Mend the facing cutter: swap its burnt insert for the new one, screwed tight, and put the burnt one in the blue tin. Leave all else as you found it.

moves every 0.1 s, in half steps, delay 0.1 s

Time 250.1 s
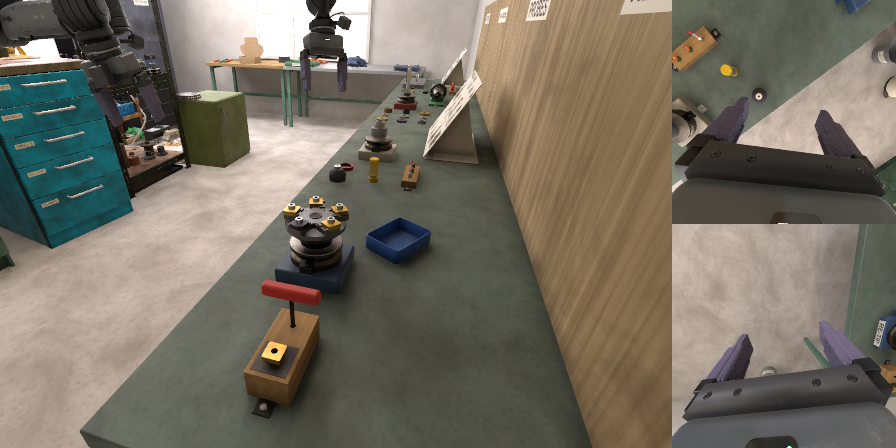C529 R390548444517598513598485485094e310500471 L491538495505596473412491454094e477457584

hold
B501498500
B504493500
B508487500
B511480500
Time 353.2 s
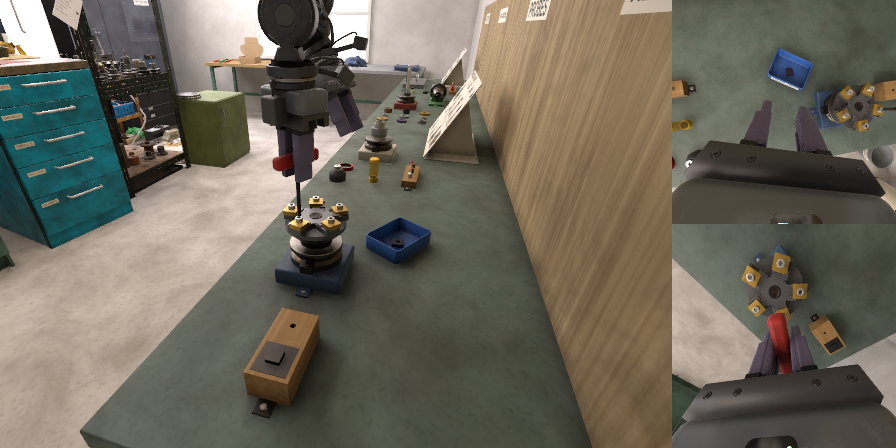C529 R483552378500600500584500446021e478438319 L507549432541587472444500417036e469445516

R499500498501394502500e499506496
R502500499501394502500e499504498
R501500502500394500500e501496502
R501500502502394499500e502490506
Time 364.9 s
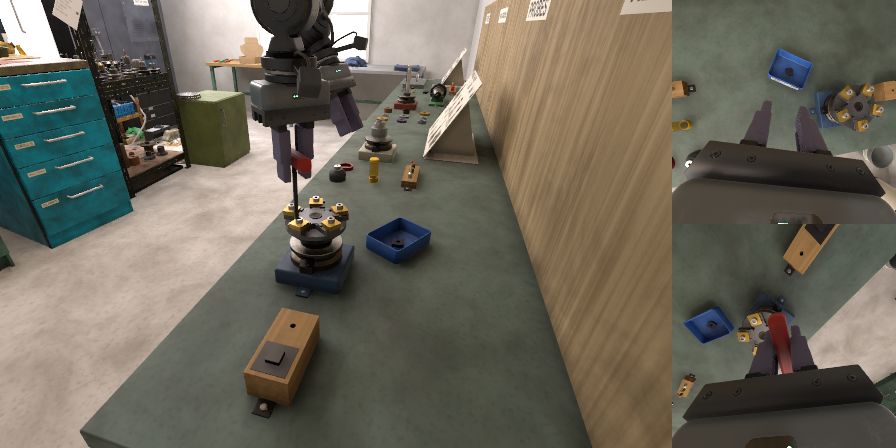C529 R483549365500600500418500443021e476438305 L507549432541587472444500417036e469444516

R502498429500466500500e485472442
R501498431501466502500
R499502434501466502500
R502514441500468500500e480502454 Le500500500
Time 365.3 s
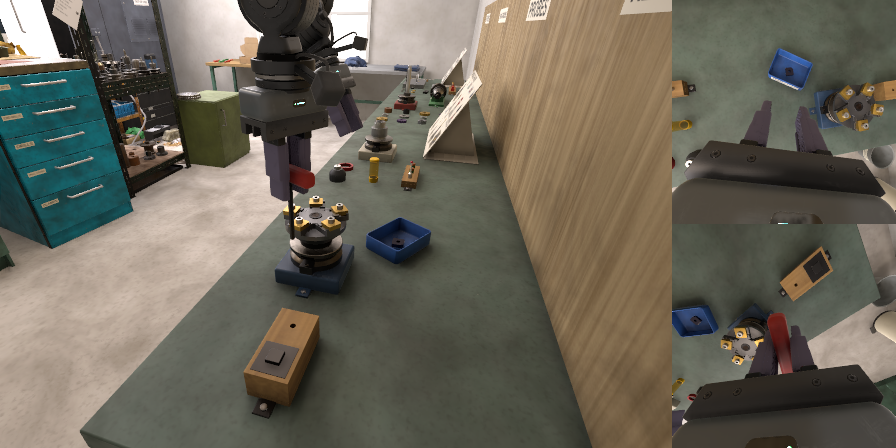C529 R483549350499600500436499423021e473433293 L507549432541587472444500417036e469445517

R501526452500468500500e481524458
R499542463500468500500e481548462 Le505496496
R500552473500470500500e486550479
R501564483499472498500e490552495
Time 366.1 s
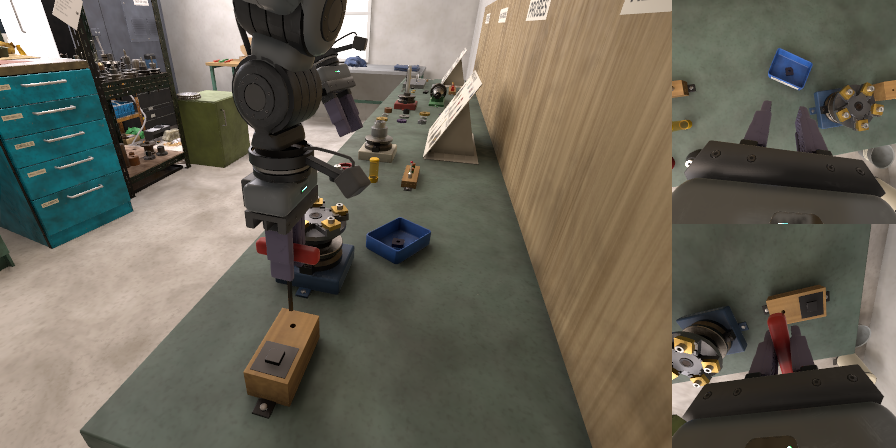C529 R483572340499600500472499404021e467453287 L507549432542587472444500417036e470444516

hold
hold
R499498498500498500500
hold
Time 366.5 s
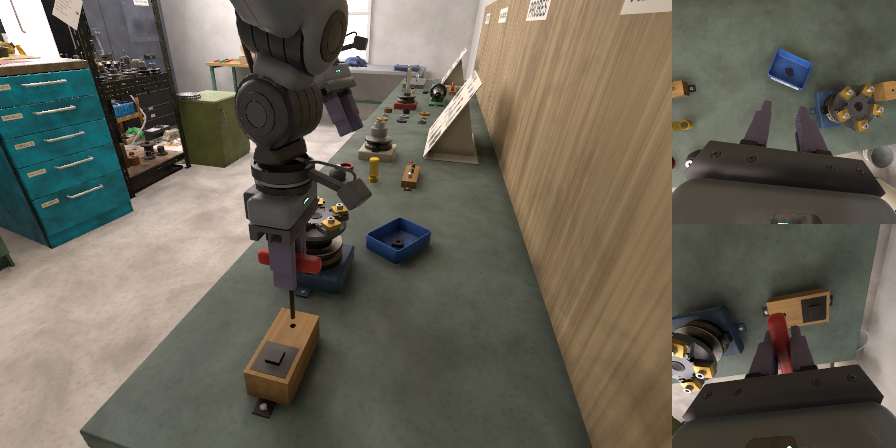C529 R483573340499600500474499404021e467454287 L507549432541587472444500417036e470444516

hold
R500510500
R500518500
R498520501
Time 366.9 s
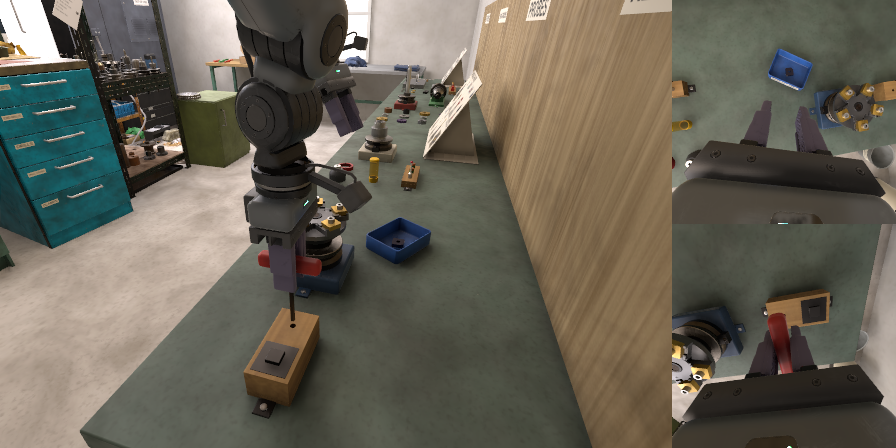C529 R483575340499600500474499403021e466456287 L507549432541587472444500417036e470444516

R500518500
R500516500502500499500
R501514502e493516496
R500508500e493516496
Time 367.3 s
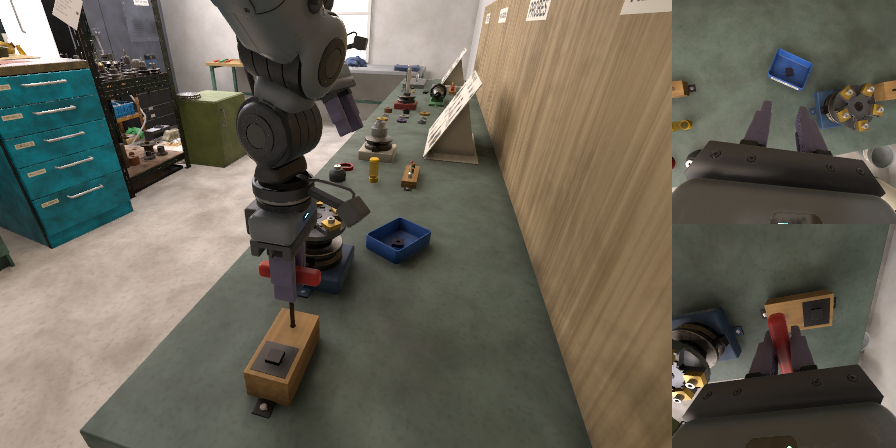C529 R483579340499600500474500403021e466459288 L507549432541587472444500417036e470444516

hold
hold
hold
R500514500
R500526500
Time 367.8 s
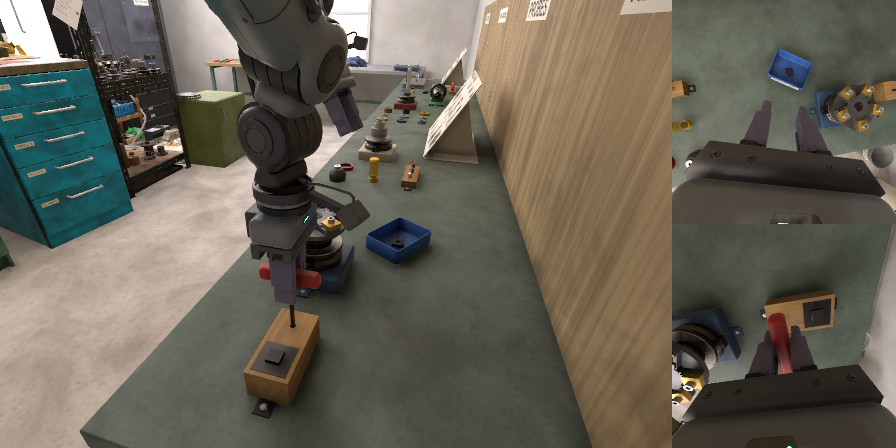C529 R483579340499600500474500403021e465460288 L507549432541587472444500417036e470444516

R498528501
R500524500
R500520500
R500514500500500500529
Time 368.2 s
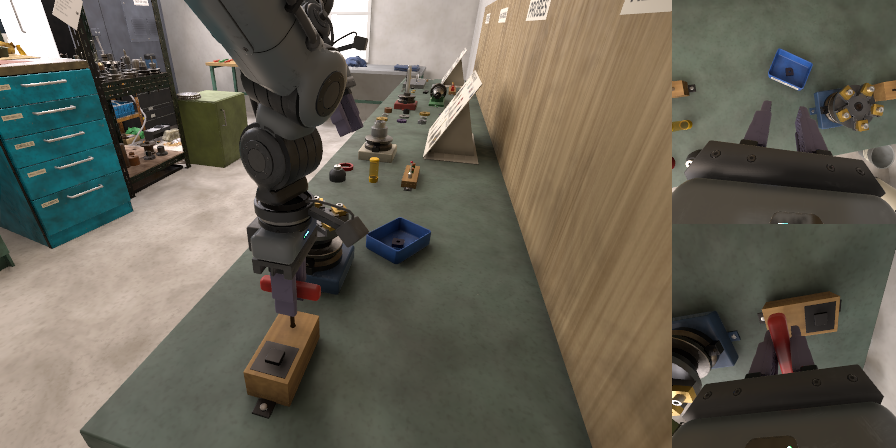C529 R483585340499600500474500403021e464464289 L507549432541587472444500417036e470444516

hold
R500502500
hold
hold
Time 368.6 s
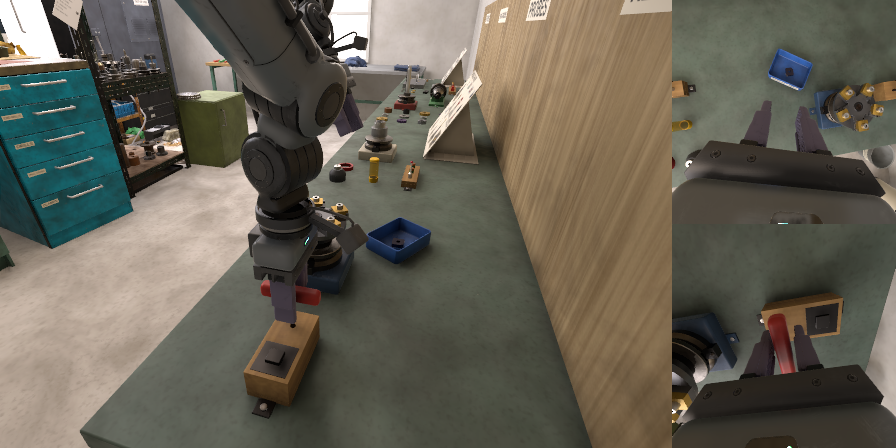C529 R483586340499600500474500403044e464465290 L507549432541587472444500417036e470444516

hold
hold
hold
hold
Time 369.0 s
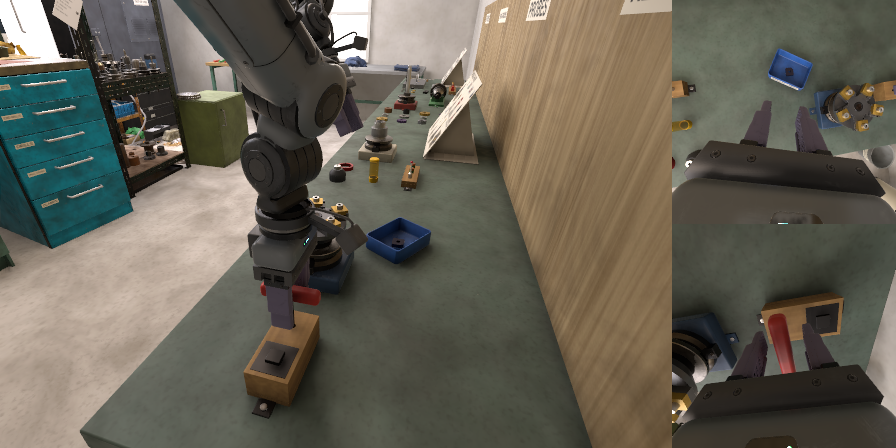C529 R483586340499600500474500403050e464465290 L507549432541587472444500417036e470444516

hold
hold
hold
R500476500
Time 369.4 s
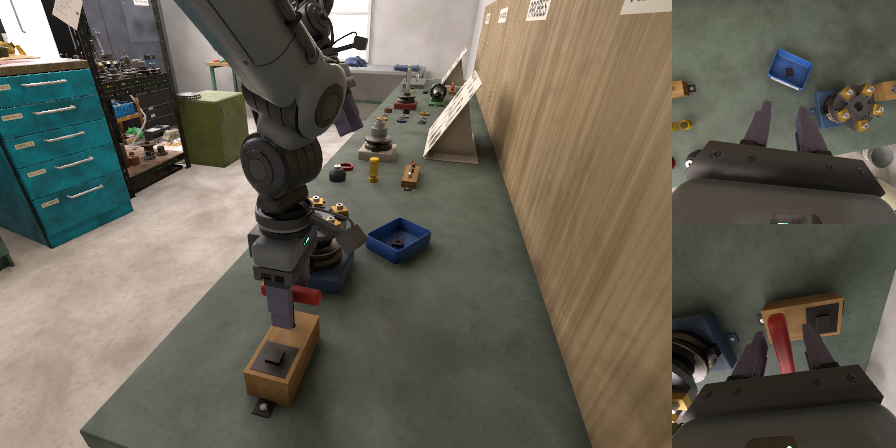C529 R483586340499600500474500403050e464465290 L507549432541587472444500417036e470444516

R500452500
R502432499
R498424499499500498530
R491428498502500487500e493452462
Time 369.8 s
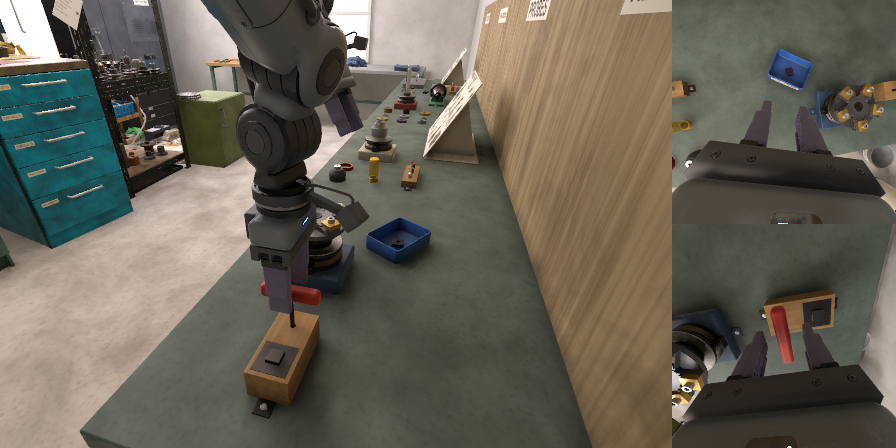C529 R483575340500600500474500404050e465456285 L507549432541587472444500417036e470444516

R480438497504500478500e484458453
R474452495504500472500
R474464495505500467500
R474466497507500467500e455504446
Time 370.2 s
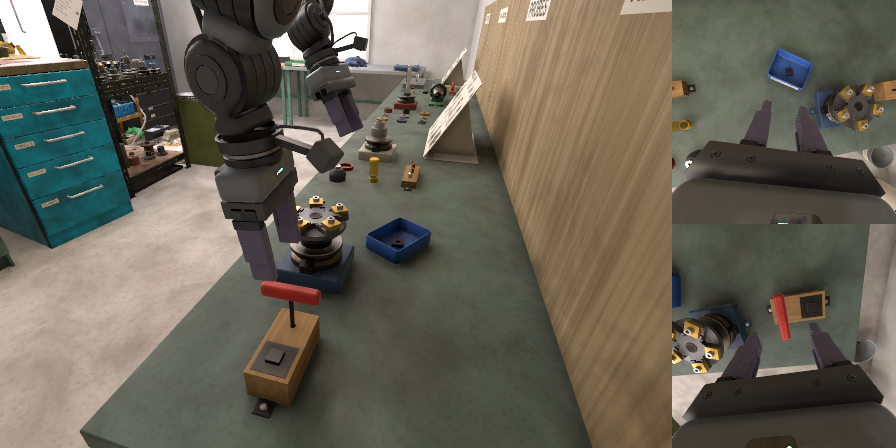C529 R479562339518598503475508404080e460450274 L507549432541587472444500417036e469444516

R474468497505500467500e446518443
R476472497504500472500e448518451
R482478497504500478500e453514460
R493488496e468510476
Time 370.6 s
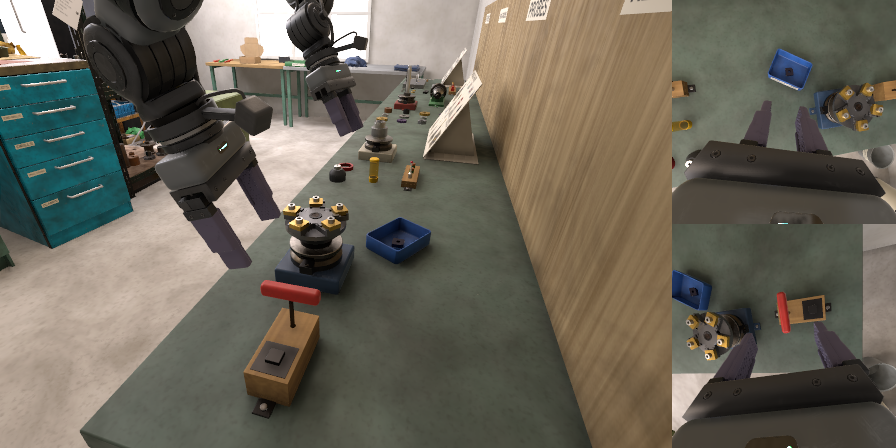C529 R474555338540592507477517404080e449453263 L507549432541587472444500417036e470444516

R498496499
hold
hold
hold
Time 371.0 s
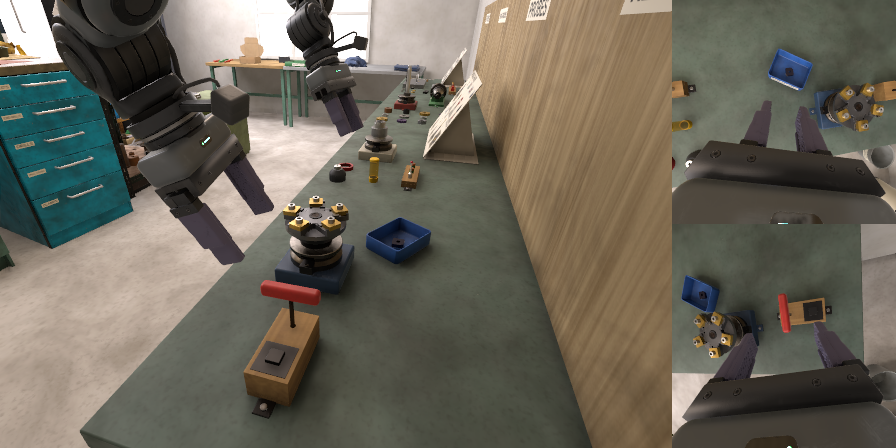C529 R473554338542590507478518404080e447454262 L507549432541587472444500417036e470444516

hold
hold
hold
hold
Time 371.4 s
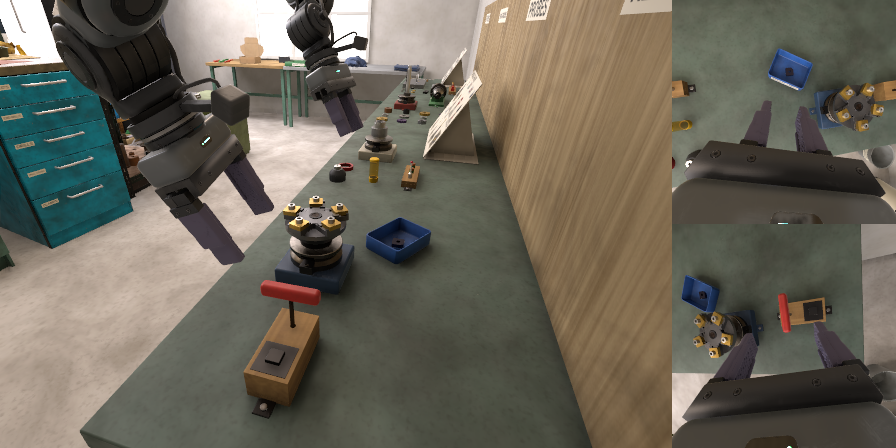C529 R473554338542590507478518404080e447454262 L507549432541587472444500417036e470444516

hold
hold
hold
hold
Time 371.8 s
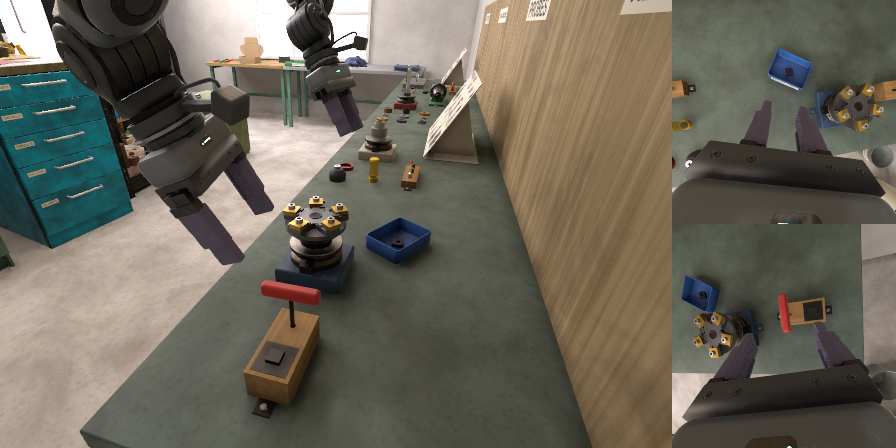C529 R473554338542590507478518404080e447454262 L507549432541587472444500417036e470444516

done
